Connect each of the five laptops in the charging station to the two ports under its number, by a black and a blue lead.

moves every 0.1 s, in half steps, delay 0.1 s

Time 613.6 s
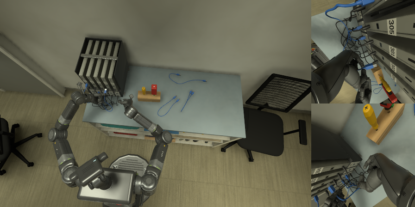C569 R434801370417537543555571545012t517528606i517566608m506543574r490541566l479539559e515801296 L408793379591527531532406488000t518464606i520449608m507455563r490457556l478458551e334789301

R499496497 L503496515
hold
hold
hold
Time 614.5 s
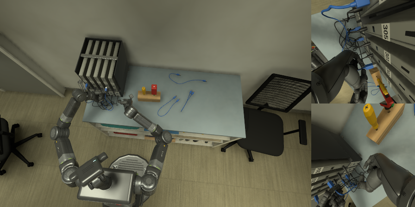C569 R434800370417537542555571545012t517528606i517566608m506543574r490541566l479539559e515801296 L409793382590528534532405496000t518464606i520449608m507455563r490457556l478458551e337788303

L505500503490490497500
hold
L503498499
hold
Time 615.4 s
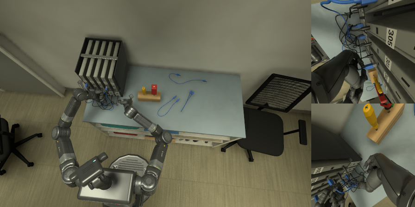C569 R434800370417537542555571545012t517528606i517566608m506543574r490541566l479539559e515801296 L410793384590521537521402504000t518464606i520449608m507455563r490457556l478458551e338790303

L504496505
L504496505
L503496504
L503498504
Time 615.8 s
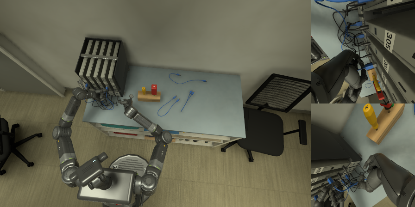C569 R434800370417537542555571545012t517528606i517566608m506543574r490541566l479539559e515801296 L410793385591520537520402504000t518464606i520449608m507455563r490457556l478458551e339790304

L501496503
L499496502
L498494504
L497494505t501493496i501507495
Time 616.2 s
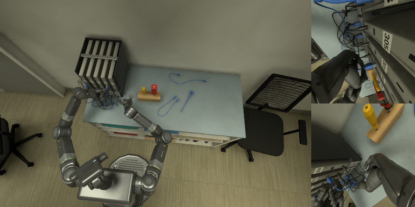C569 R434800370417537542555571545012t517528606i517566608m506543574r490541566l479539559e515801296 L410793385591521537521402504000t517464606i520449608m507455563r490457556l478458551e340790304

L498494508t501491496i501508495
L497494510t501490495i501509494
L500496509t501489495i501510494
Lt501488494i502511493
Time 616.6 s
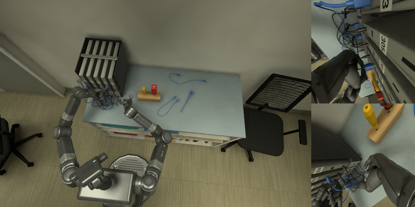C569 R434800370417537542555571545012t517528606i517566608m506543574r490541566l479539559e515801296 L409792386591521537521402504000t518464606i520449608m507455563r490457556l478458551e340789305

Li502512493
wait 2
L502498508
L502496513
L503496515
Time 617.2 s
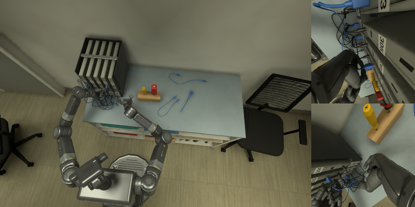C569 R434800370417537542555571545012t517528606i517566608m506543574r490541566l479539559e515801296 L409792387591521537521402504000t517463606i519449608m507455563r490457556l478458551e341789305

L502496517
L501498519
L501498514
L502498505
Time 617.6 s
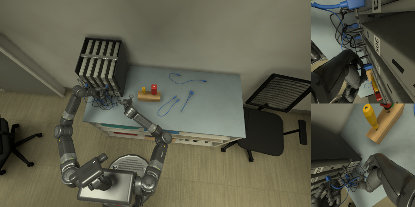C569 R434800370417537542555571545012t517528606i517566608m506543574r490541566l479539559e515801296 L410792388591521537521402504000t517463605i519449607m507455563r490457556l478458551e342788306

L500498500
L500498496
L502498492
hold
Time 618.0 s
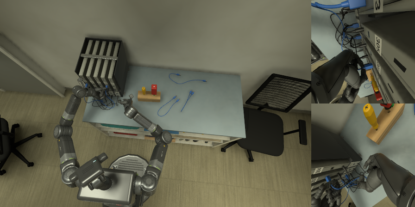C569 R434801370417537542555571545012t517528606i517566608m506543574r490541566l479539559e515801297 L410792388590520537520402504000t518463606i519449608m507455563r490457556l478458551e341789306

hold
L503496495
hold
Lt501489495i502510494
R512490495503496495500 Lt501491495i502508494m500500501r499500501
R527478492508488489500 Lt500498499i500499498m500501505r500501504l501502503
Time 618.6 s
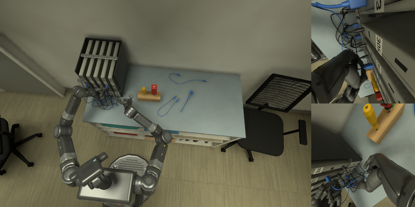C569 R434800370417537542555571545012t517528606i517566608m506543574r490541566l479539559e515801297 L409792388591521537521402504000t518464606i519449608m507455563r490457556l478458551e341789305

R549458490517476477500 Lt500505502i499489500m500501510r500502508l501502506
R570442488524464468500 Lt500509501i498486500m500500507r500502505l501502507
R583432485528458460500 Lt500510501i498486501m500500503l500501505
R588428484530454457500 Lt500505499i499493500m499500503r500500502l500501503
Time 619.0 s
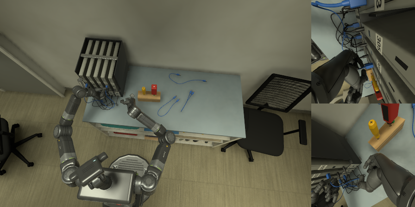C569 R446792368418548531555552565012t517528606i517566608m506543574r490541566l479539559e526794295 L410792387591521537521402504010t517471607i518436608m507456571r490459562l479460558e341789305

R586426483531454455500 Li500498500m499500505r500500502
R586426483531454455500 Lr500500502
R585428482531454455500 Lm500500504r500500502
R585428482531454455500e558446468 Lr500500502
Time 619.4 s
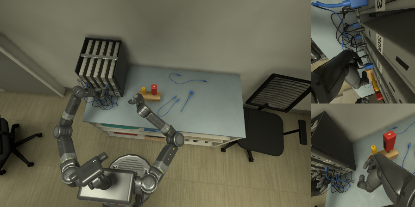C569 R462779364428566519543522588012t517528606i517566608m506543574r490541566l479539559e538784290 L410792387591521537521402504012t518472606i518433608m506457575r490460564l479461559e341789305

R585428482530454457500 L499498497
R585428482530454457500 L496496498m500499501
R586430480531454455500 L486494492
R584430479531454455500 L471490487m500499500
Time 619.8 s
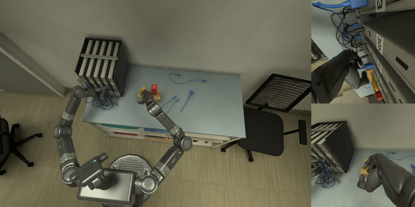C569 R477767362442580515520497598012t517528606i517566608m506543574r490541566l479539559e547775284 L409792387591521537521402504012t518472606i518433608m506457576r490460566l479461559e341788305

R581430480530454457500 L458488468505504503500m500500499e459498476
R579430479530454457500 L449486448512510507500m500500498e441500462
R570438479528460460500 L454488421520520513500e431504447
R557450483521468468500 L466492398528530520500e428506439
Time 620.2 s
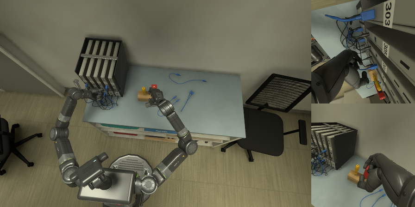C569 R493755358461591517487477596012t517528606i517566608m506543574r490541566l479539559e552768279 L401790380591522535523403499012t518472606i518434608m506456575r490460566l479461559e330789298

R536468488514478478500 L476494383531532523500e428502432
R519486494 L476498379526526519500e424498421
L474498391517518511500
L475500412
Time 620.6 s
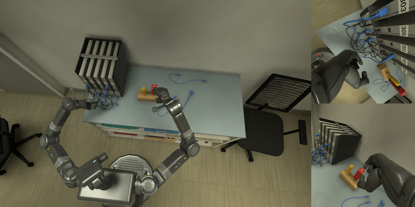C569 R500750356471593520472471592012t517528606i517566608m506543574r490541566l479539559e553766278 L396790359593528523534409476012t518472606i518434608m506456574r490460566l479461559e316788284

L480500444
L491498475
L498498492
hold
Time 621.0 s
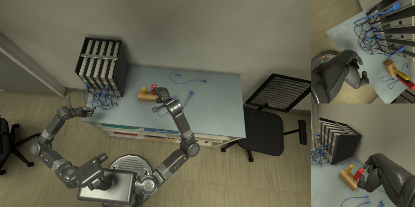C569 R500750357471593520472471592012t517528606i517566608m506543574r490541566l479539559e553766278 L393790349593529521534410474012t518472606i518434608m506456574r490460566l479461559e312787278

L501498498
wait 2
R499496497
L498498499
hold
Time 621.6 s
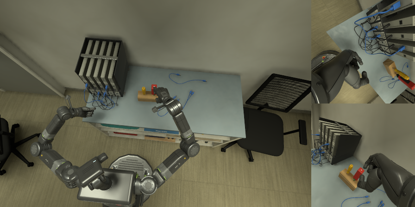C569 R500750357471593520472471592012t517528606i517566608m506543574r490541566l479539559e553766278 L393790349593529520534410474012t518472606i518434608m506456574r490460566l479461559e312787278

hold
hold
L501498498
B500496501
B500490502
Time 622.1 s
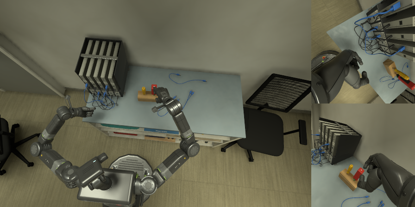C569 R500750357471594520472471592012t517528606i517566608m506543574r490541566l479539559e553766278 L393790349594529521534409474012t518472606i518434608m506456574r490460566l479461559e312787277

B500482504
B500475505
B499468506
B499461508
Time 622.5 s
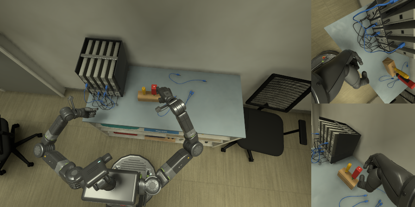C569 R509750356471594520470472591012t517528606i517566608m506543574r490541566l479539559e562766279 L402790347593529522534409475012t518472606i518434608m506456574r490460566l479461559e321787275

B499455509
B500450511
B500444511
B500439513
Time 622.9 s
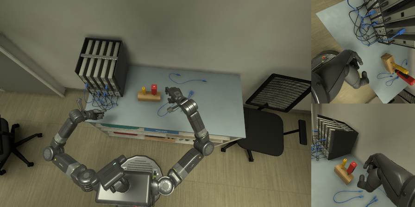C569 R526750357470594519467472590012t517528606i517566608m506543574r490541566l479539559e580766281 L420790344592529525535409476012t518472606i518434608m506456574r490460566l479461559e339787269

B499435513
B499431514
B500428515
R502498496 B500427515
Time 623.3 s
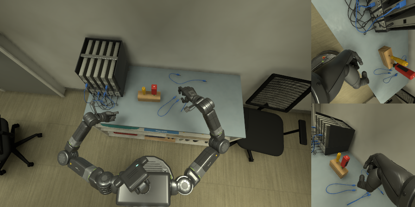C569 R546750357469594518464471589012t517528606i517566608m506543574r490541566l479539559e606766284 L440790341591529528536410477012t518472606i518434608m506456574r490460566l479461559e366787263

B500427515
B500426515
B500426516
B499427515
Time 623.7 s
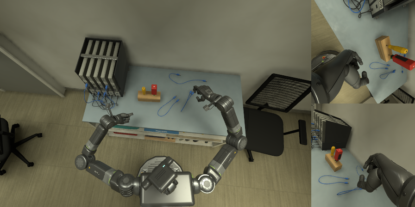C569 R574750360468594516460471587012t517528606i517566608m506543574r490541566l479539559e634766289 L469790338590529533537410479012t518472606i518434608m506456574r490460566l479461559e394787257

B499428515
B499430514
B500433514
B500437513
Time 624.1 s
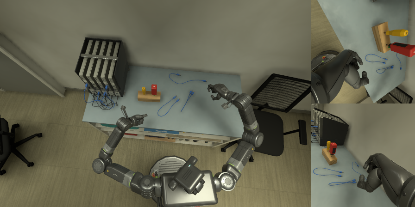C569 R594750362468593515457471586012t517528606i517566608m506543574r490541566l479539559e660766294 L490790337589529536538410480012t518472606i518434608m506456574r490460566l479461559e422787252

B500442512
B499447511
B499454510
B500459508
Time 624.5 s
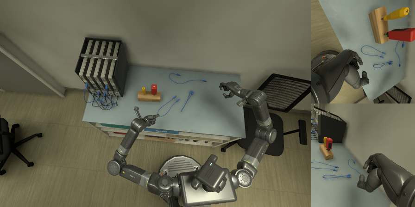C569 R614750366467593514454471584012t517528606i517566608m506543574r490541566l479539559e679766299 L510790336587529539539410482012t518472606i518434608m506456574r490460566l479461559e443787250

B500465507
B500472506
B499480504
B500487502
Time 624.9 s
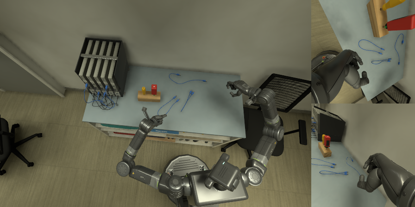C569 R622750367467593513453471583012t517528606i517566608m506543574r490541566l479539559e690766302 L519790337587529540539410482012t518472606i518434608m506456574r490460566l479461559e455787249

hold
hold
hold
hold
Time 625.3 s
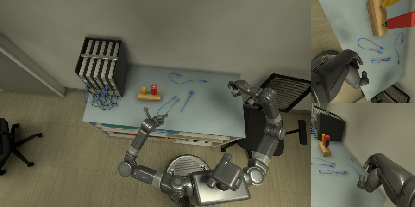C569 R622750367467594513452472583012t517528606i517566608m506543574r490541566l479539559e691766303 L519790337587529541539409482012t518472606i518434608m506456574r490460566l479461559e456787249

hold
hold
L510508515502506513500
L521522534505514525500
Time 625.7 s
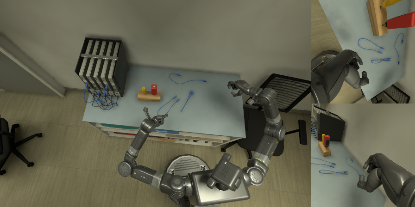C569 R622750367467593513452471583012t517528606i517566608m506543574r490541566l479539559e691766303 L520791337586531540540410481012t518472606i518434608m506456574r490460566l479461559e456787250

L535538557507524542500
L544548571507528554500
L551554579510532562500
L553556578510534562500
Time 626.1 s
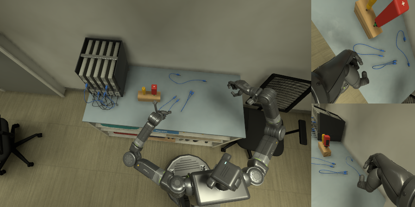C569 R622750368467594513452472583012t517528606i517566608m506543574r490541566l479539559e691766303 L527800349579555527562428468012t518472606i518434608m506456574r490460566l479461559e466789268

L555556579512534563500
L553556578512534563500
L554558581512532563500
L553558578512532563500
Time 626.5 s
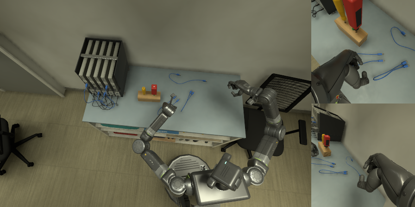C569 R622750367467594513452471583012t517528606i517566608m506543574r490541566l479539559e691766303 L537814366551584515576463446012t518472606i518434608m506456574r490460566l479461559e481787285

L555560579512532563500e593482568
L553558576511532560500
L542546561509526550500
L533536545509520539500
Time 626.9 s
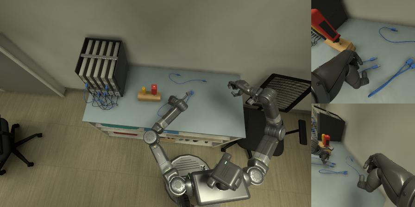C569 R623750368467593513452471583012t517528606i517566608m506543574r490541566l479539559e691766303 L545825380520597513571494430012t518472606i518434608m506456574r490460566l479461559e498784296

L516518525507512522500
hold
hold
hold
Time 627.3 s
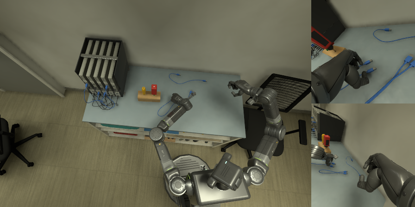C569 R622750367467593513452471583012t517528606i517566608m506543574r490541566l479539559e691766303 L547827382514598514569500428012t518472606i518434608m506456574r490460566l479461559e503784298

hold
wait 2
L497500496
hold
L496500498
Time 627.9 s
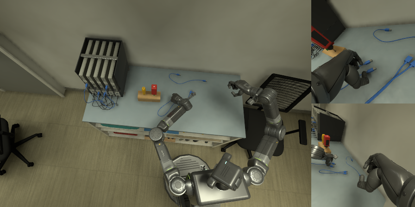C569 R622750367467593513452471583012t517528606i517566608m506543574r490541566l479539559e691766303 L547827382515598515569500428012t518472606i518434608m506456574r490460566l479461559e502784298

L498498499
hold
hold
L501514503500502500500
L505532507
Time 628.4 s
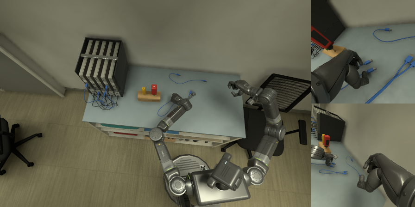C569 R623750367467593513452471583012t517528606i517566608m506543574r490541566l479539559e691766303 L547828382515598515569500427012t518472606i518434608m506456574r490460566l479461559e503785298

L509546509500504500500
L509546509
L505538507
L504530505
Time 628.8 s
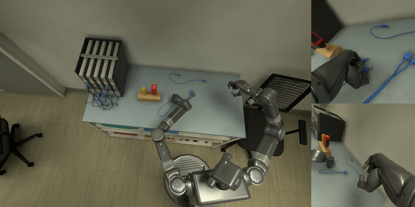C569 R623750368467593513453471583012t517528606i517566608m506543574r490541566l479539559e691766303 L548837385515598514568500426012t518472606i518434608m506456574r490460566l479461559e506789298

L504524502
L503520499
L501514498
hold
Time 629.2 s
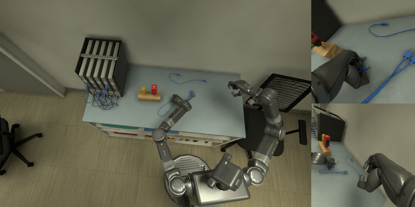C569 R623750367467593513452471583012t517528606i517566608m506543574r490541566l479539559e691766303 L549839385514598516568502426012t518472606i518434607m506456574r490460566l479461559e507790298

hold
L501512498496502498500i500500501
Li500500502
L499512497
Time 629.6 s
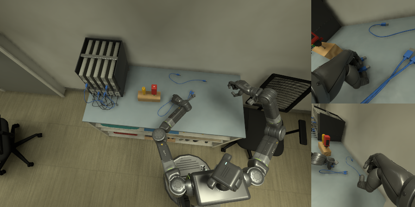C569 R622750367467593513452471583012t517528606i517566608m506543574r490541566l479539559e691766303 L549839385514598516567502426012t518472606i518434607m506456574r490460566l479461559e508791298

L497512496
hold
Rt500496500i500504500 Lt500495501i500504501
L499516497t500495500
L499518497t500496500i500504500
L500520496t500498500i501505500
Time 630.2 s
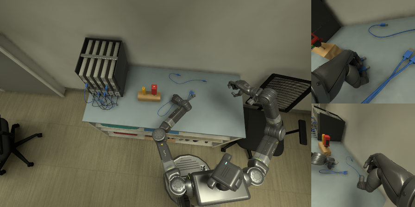C569 R622750367467593513452471583017t517524606i517569608m506543574r490541566l479539559e691766303 L549839386514598516567502426007t518468606i518436608m506456574r490460566l479461559e508790298

L501522494
L501524494t500499500
Lt500498500i500503501
L500524496t500497500i500503502e502502501
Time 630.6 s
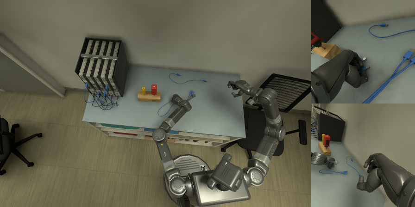C569 R623750367467593513452471583018t517524606i517570608m506543574r490541566l479539559e691766303 L549840385514598516567503426002t518467607i519443606m506456574r490460566l479461559e508791298

L497522496t500500499i499498501
Lt501497498i501505497m500500498r500500498l500500499
Lt501492496i502508494m500500497r500500497l501500497
Lt501490496i502510494m500500497
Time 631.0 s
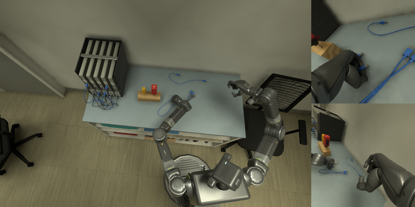C569 R622750367467593513452471583018t517524606i517570608m506543574r490541566l479539559e691766303 L549842385515598514567501426001t518465605i519443606m506456571r490460564l479461558e508791298

L497496496t501490496i502511494m500500497r500500497l501499497
L497482496t501489496m500500497r500500497l501499497
L498456499502502496500m500500497
L501424503507504490500t500493497i501508495m500500497r500500497l500500498
